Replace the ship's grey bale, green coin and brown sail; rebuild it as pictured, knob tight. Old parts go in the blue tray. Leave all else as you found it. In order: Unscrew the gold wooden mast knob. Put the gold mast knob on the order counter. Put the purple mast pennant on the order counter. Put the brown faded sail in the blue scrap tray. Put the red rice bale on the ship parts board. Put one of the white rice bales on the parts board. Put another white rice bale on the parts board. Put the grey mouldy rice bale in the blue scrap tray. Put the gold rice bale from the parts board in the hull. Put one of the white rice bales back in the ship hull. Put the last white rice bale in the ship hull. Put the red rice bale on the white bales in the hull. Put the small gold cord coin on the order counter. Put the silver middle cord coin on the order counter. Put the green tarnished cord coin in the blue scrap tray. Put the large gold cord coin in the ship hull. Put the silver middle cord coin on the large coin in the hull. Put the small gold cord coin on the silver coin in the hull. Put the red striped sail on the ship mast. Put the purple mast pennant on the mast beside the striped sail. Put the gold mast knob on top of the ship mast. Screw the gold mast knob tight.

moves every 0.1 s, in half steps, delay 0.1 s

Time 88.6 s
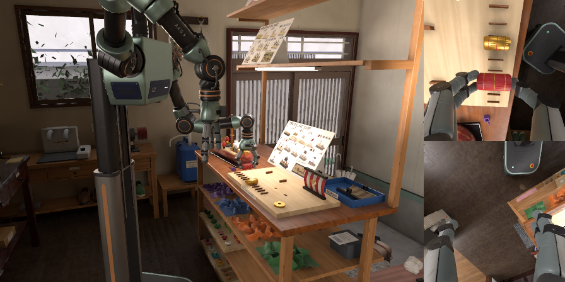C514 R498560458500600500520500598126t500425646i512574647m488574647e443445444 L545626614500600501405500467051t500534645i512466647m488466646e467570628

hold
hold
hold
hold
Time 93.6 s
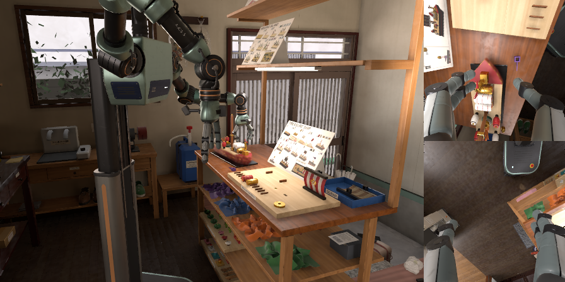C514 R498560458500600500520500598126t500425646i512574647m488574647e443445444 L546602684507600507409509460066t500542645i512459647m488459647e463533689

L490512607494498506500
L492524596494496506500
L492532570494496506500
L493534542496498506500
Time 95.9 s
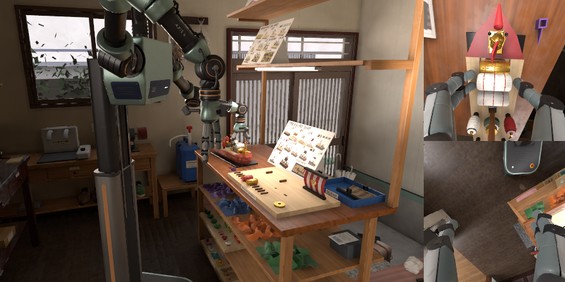C514 R498560458500600500520500598126t500425646i512574647m488574647e443445444 L544621708500600500410500457066t500542645i512459647m488459647e473540680

hold
Lt500495500i500505500m500505500
hold
Lt500495500i500505500m500505500
Lt500495500i500505500m500505500
Lt500495500i500505500m500505500
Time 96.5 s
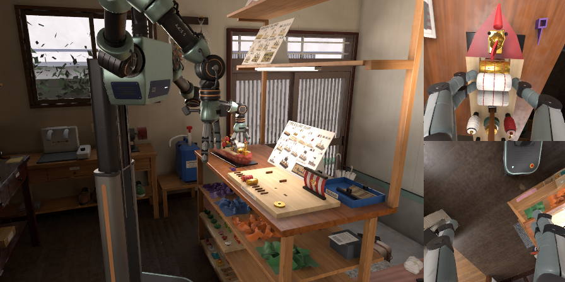C514 R498560458500600500520500598126t500425646i512574647m488574647e443445444 L544621708500600500410500457056t500537646i512464647m488464647e473540680

Lt500495500i500505500m500505500
Lt500498500i500502500m500501500
Lt500493499i500505499m500504499
Lt500489497i500508498m500508498
Lt500488497
Lt500488497i500509498m500509498
Lt500488498m500509499
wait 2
L497486499
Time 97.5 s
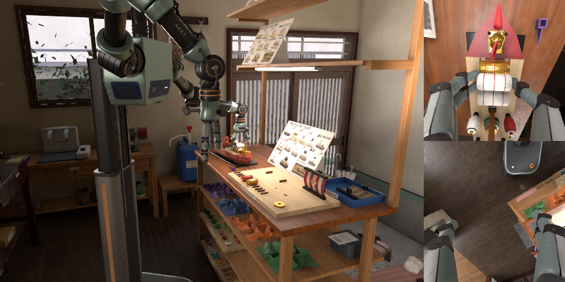C514 R498560458500600500520500598126t500425646i512574647m488574647e443445444 L544621708500600500410500457051t500534645i512466646m488466646e473540680

L497464499
L496440495501500502500
L495418485499502504500
L494414462499504504500
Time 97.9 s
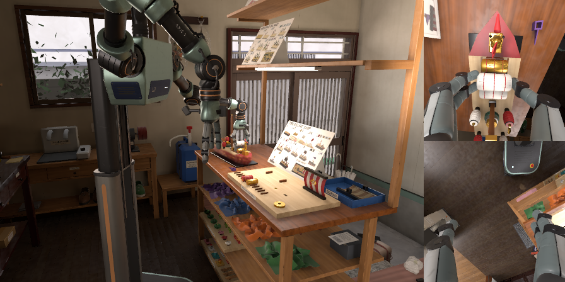C514 R498560458500600500520500598126t500425646i512574647m488574647e443445444 L544612707499600501410500457051t500534645i512466646m488466647e470535685

L491424436499504504500
L490450413500502506500
L491476399499502504500
L493502393499504504500
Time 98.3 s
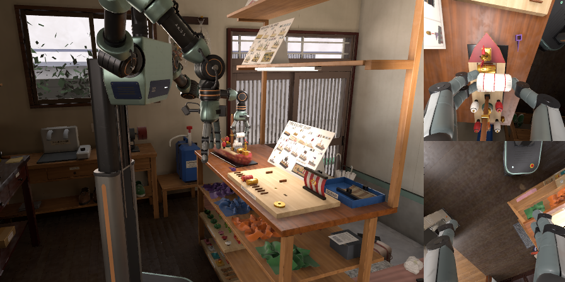C514 R498560458500600500520500598126t500425646i512574647m488574647e443445444 L543599693496600501409497459051t500534645i512466646m488466647e466531689

L494518394
L496530394499502503500
L495536398498504501500
L496542400
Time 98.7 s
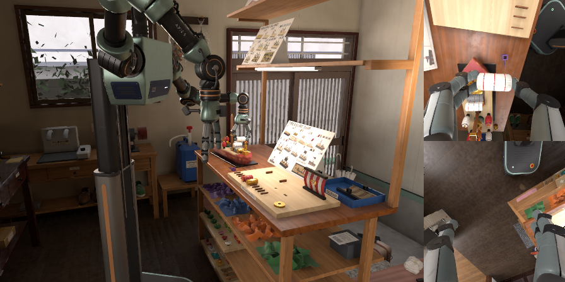C514 R498560458500600500520500598126t500425646i512574647m488574647e443445444 L542604671494600501408495461051t500534645i512466646m488466647e466545678

L496548402499504498500
L499552403
L497552408499504498500
L496556406499504496500
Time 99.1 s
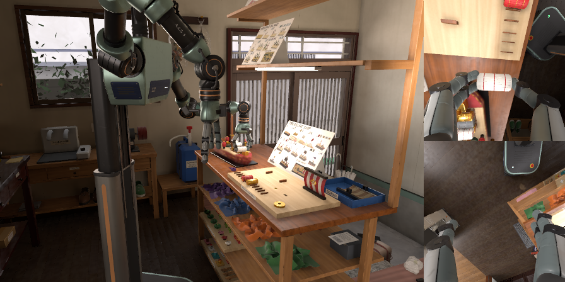C514 R498560458500600500520500598126t500425646i512574647m488574647e443445444 L542614651495600501407495463051t500534645i512466646m488466647e466559661

L497558408500504494500
L496554413500502494500
L493548422500502494500
L493548443
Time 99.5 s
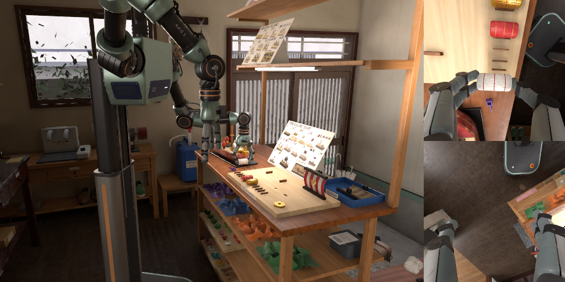C514 R498560458500600500520500598126t500425646i512574647m488574647e443445444 L541626632498600501406498465051t500534645i512466646m488466647e463568643

L494554470499502496500
L497550492
L498538501
L498524501
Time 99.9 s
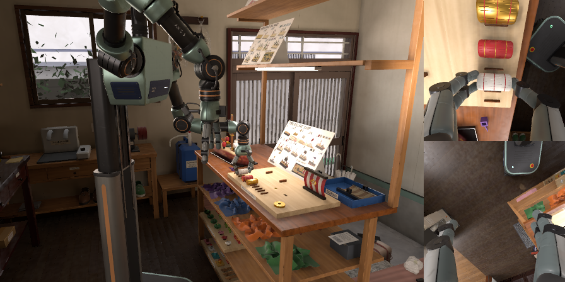C514 R498560458500600500520500598126t500425646i512574647m488574647e443445444 L540637626500600500406500467051t500534645i512466646m488466647e462570638

hold
hold
hold
hold
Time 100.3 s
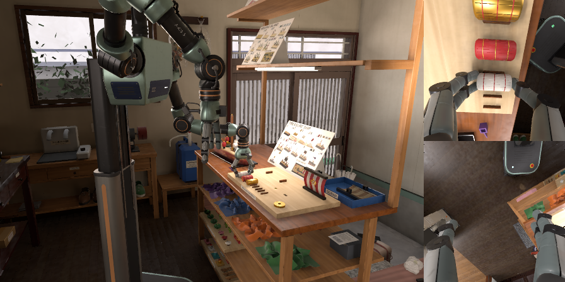C514 R498560458500600500520500598126t500425646i512574647m488574647e443445444 L540639626500600500406500467051t500534645i512466646m488466647e462570637

hold
hold
L501500502
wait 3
Lt500494499i500505499m500505499
Lt500499500i500501500m500501500
Lt500501500i500498500m500498500
Lt500503500i500497500m500497500
Lt500504500i500496500m500496500
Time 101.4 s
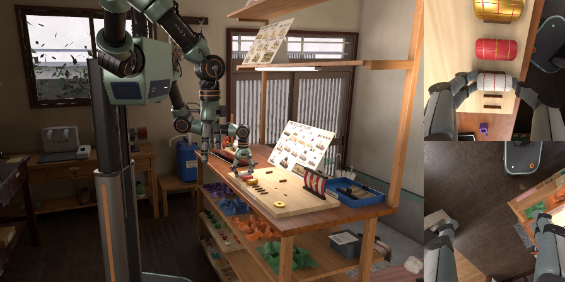C514 R498560458500600500520500598126t500425646i512574647m488574647e443445444 L541639626500600500406500467054t500536645i512465646m488465647e462570637

Lt500506500i500494500m500494500
Li500496500m500496500
Lt500503500i500497500m500497500
hold
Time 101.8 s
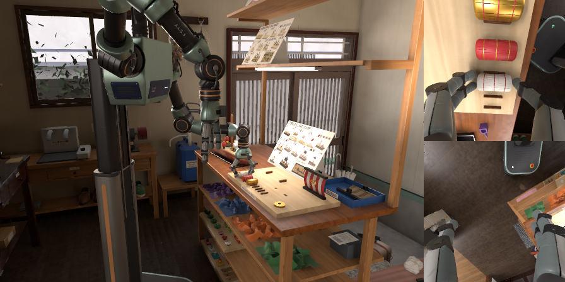C514 R498560458500600500520500598126t500425646i512574647m488574647e443445444 L541639626500600500406500467065t500542645i512460646m488460647e462570637

hold
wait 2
L496486501
L496464501
L496448512
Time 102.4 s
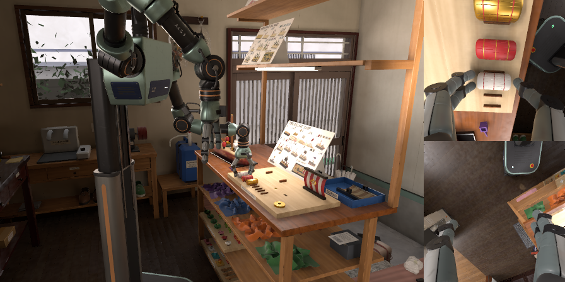C514 R498560458500600500520500598126t500425646i512574647m488574647e443445444 L540636626500600500406500467066t500542645i512459646m488459647e462570638

L493442528501500502500
L489442550501498504500
L486440572501496504500
L485438587501496502500
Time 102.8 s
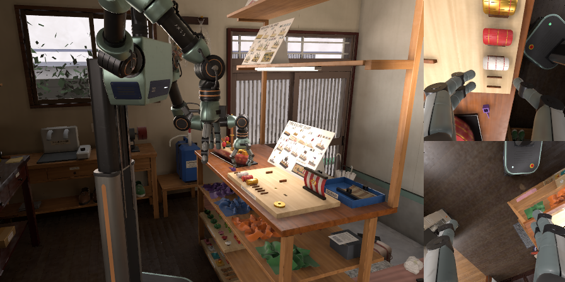C514 R498560458500600500520500598126t500425646i512574647m488574647e443445444 L539624635499600501406499465066t500542645i512459646m488459647e461566650

L486440589
L489442592501498502500
L489448592501496502500
L491452594501496502500
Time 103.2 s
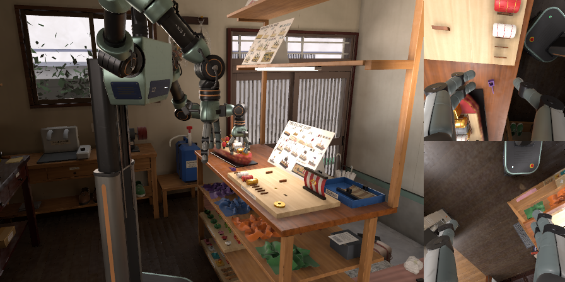C514 R498560458500600500520500598126t500425646i512574647m488574647e443445444 L537612655498600502407499463066t500542645i512459646m488459647e460553672

L495456597
L496460601498496501500
L497464604
L500470606500496500500
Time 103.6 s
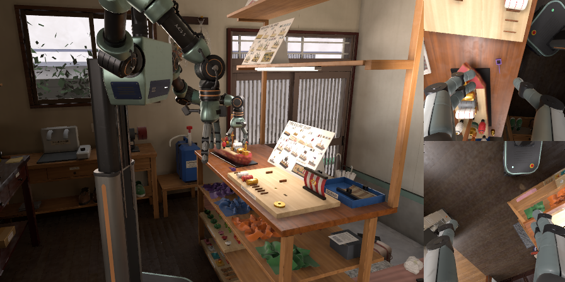C514 R498560458500600500520500598126t500425646i512574647m488574647e443445444 L536604676497600501408498461066t500542645i512459646m488459647e460533689

L502478607
L506488606499496498500
L508496605
L511508602501496496500
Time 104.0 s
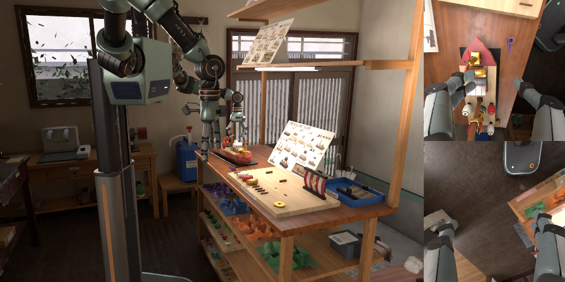C514 R498560458500600500520500598126t500425646i512574647m488574647e443445444 L538601698498600501409498459066t500542645i512459646m488459647e462523694

L511522595
L509532577501498497500
L506538549499498498500
L502530525
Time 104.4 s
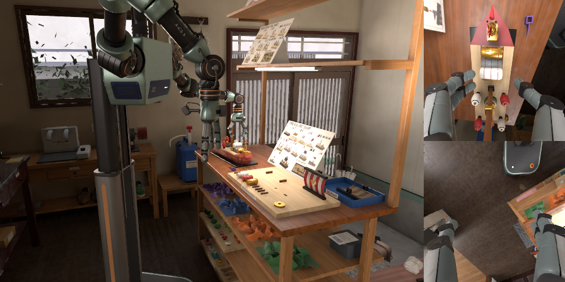C514 R498560458500600500520500598126t500425646i512574647m488574647e443445444 L540608715500600500410500457066t500542645i512459646m488459647e467530689

L500514506
L497502499
hold
hold
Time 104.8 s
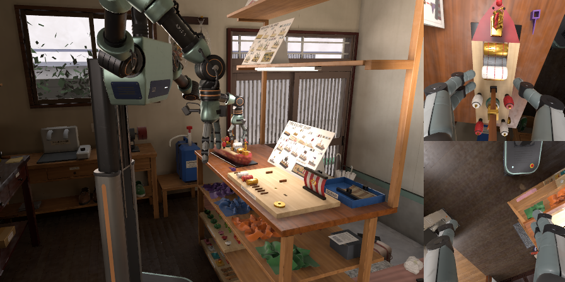C514 R498560458500600500520500598126t500425646i512574647m488574647e443445444 L541610716500600500410500457066t500542645i512459646m488459647e469532687

hold
hold
L497496497
hold
hold
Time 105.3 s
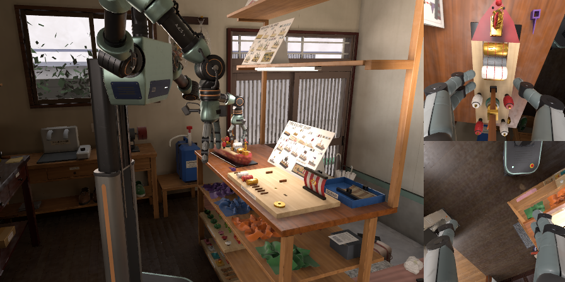C514 R498560458500600500520500598126t500425646i512574647m488574647e443445444 L541610716500600500410500457066t500542645i512459646m488459647e468532688

hold
L498520501
L499544503
L497554499
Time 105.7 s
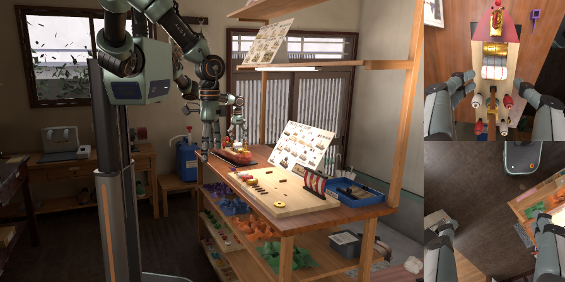C514 R498560458500600500520500598126t500425646i512574647m488574647e443445444 L540613716500600500410500457066t500542645i512459646m488459647e470534685

L497546499
L497526499
hold
L497498499
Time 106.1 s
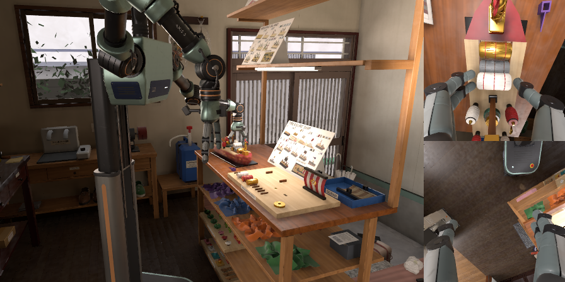C514 R498560458500600500520500598126t500425646i512574647m488574647e443445444 L541621716500600500410500457066t500542645i512459646m488459647e473538682

hold
Lt500496500i500504500m500504500
Lt500495500i500505500m500505500
Lt500495500i500505500m500505500
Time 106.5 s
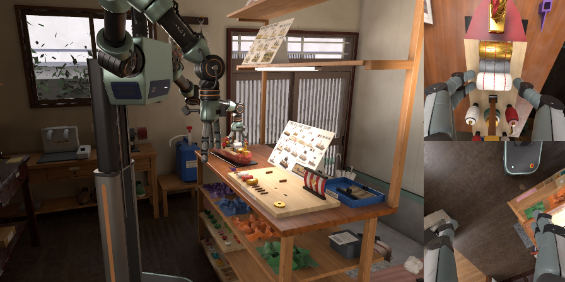C514 R498560458500600500520500598126t500425646i512574647m488574647e443445444 L541621716500600500410500457063t500541646i512461646m488461647e473538682

Lt500495500i500505500m500505500
Lt500495500i500505500m500505500
Lt500495500i500505500m500505500
Lt500499500i500501500m500501500
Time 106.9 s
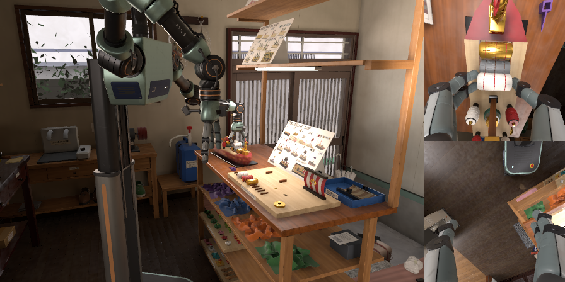C514 R498560458500600500520500598126t500425646i512574647m488574647e443445444 L541621716500600500410500457053t500536646i512466647m488466647e473538682

Lt500495499i500503499m500503499
Lt500490498i500506499m500506499
Lt500488498i500508499m500509499
L497494499i500508499
L497476499t500488498i500510499m500510499
L492460496
L475462483495500504500
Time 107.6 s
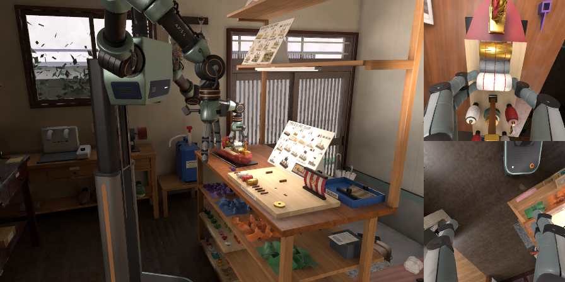C514 R498560458500600500520500598126t500425646i512574647m488574647e443445444 L541618716500600500410500457051t500534645i512466647m488466647e470536684

L456474464488502508500
L442482441484504510500
L438488422486504509500
L444496403486504509500
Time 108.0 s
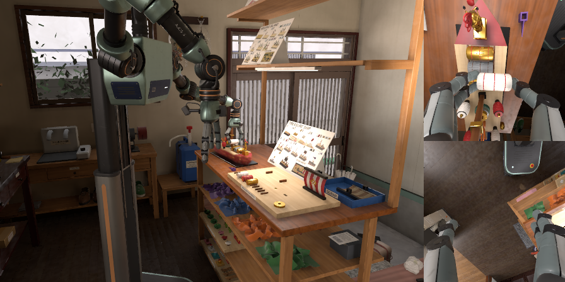C514 R498560458500600500520500598126t500425646i512574647m488574647e443445444 L532613707495600493409492459051t500534645i512466647m488466647e460528692

L456502395488504508500
L471508389491504505500
L486514391494504502500
L499520391
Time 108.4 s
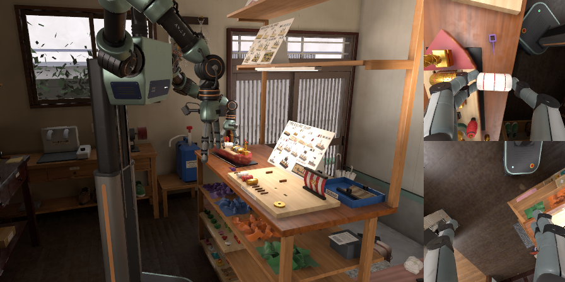C514 R498560458500600500520500598126t500425646i512574647m488574647e443445444 L524615685490599487409486462051t500534645i512466647m488466647e455528693

L510522391499504498500
L519526394503504497500
L526530396505504496500
L531536399508504493500
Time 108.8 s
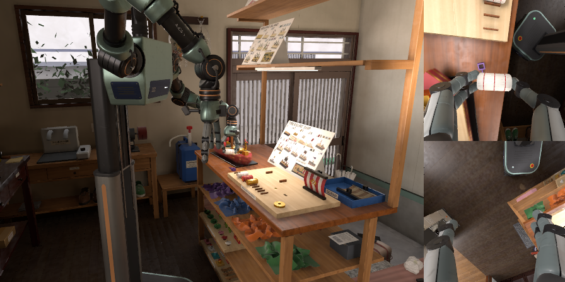C514 R498560458500600500520500598126t500425646i512574647m488574647e443445444 L526620663491599488407487464051t500534645i512466647m488466647e455548679

L534538402511504490500
L534538413513504489500
L530538427515502489500
L519544456512502492500
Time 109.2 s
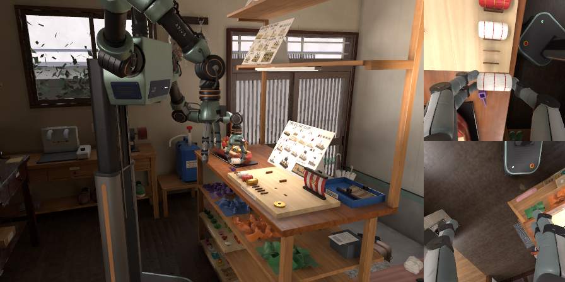C514 R498560458500600500520500598126t500425646i512574647m488574647e443445444 L534629643497600496406496466051t500534645i512466647m488466647e457564657

L508548480
L501544497
L498532501
L497516503
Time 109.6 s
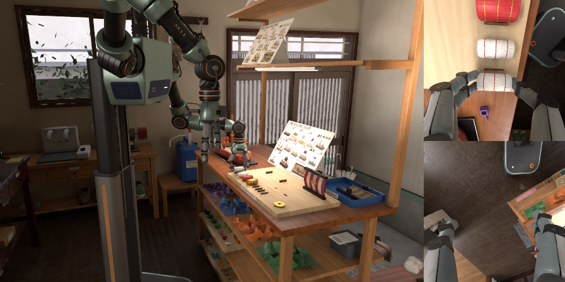C514 R498560458500600500520500598126t500425646i512574647m488574647e443445444 L536638639499600500406499467051t500534645i512466647m488466647e458567649

hold
hold
hold
hold
L498500501
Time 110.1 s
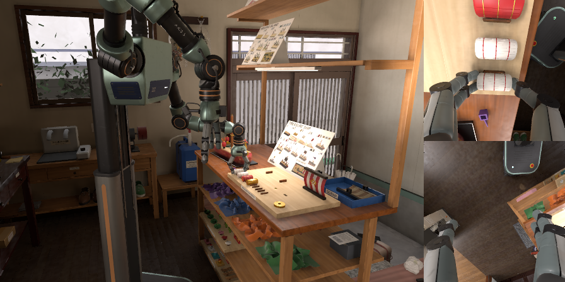C514 R498560458500600500520500598126t500425646i512574647m488574647e443445444 L536640639499600500406499467051t500534645i512466647m488466647e458567649

L499500503
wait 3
Lt500494499i500505499m500505499
Lt500499500i500501500m500501500
Lt500501500i500498500m500498500
Lt500503500i500497500m500497500
Lt500504500i500496500m500496500
Lt500506500i500494500m500494500
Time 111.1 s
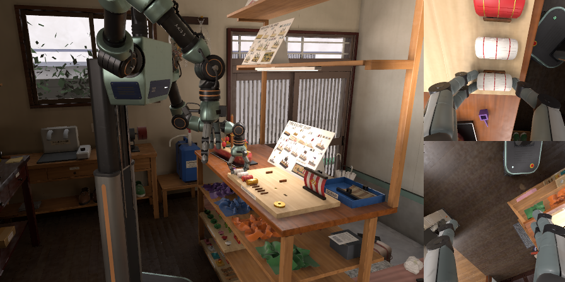C514 R498560458500600500520500598126t500425646i512574647m488574647e443445444 L536640639500600500406500467056t500537646i512464647m488464647e458567649

hold
Lt500503500i500497500
hold
hold
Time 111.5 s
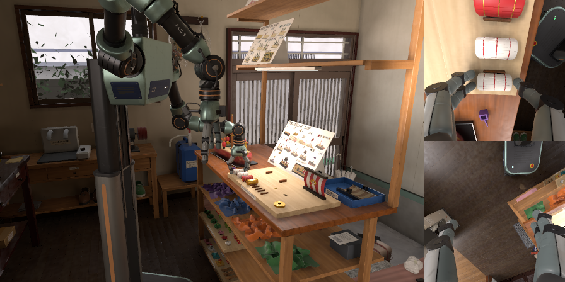C514 R498560458500600500520500598126t500425646i512574647m488574647e443445444 L536640639499600500406499467066t500542646i512459647m488459647e458567649

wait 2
L498486501
L498466501
L495452510
L487452525498498501500
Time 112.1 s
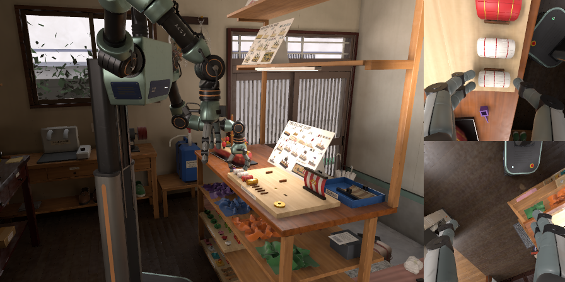C514 R498560458500600500520500598126t500425646i512574647m488574647e443445444 L536634640500600500406500467066t500542646i512459647m488459647e458566652

L477456546497498503500
L468458568496496506500
L464460582496496506500
L465460590495496504500
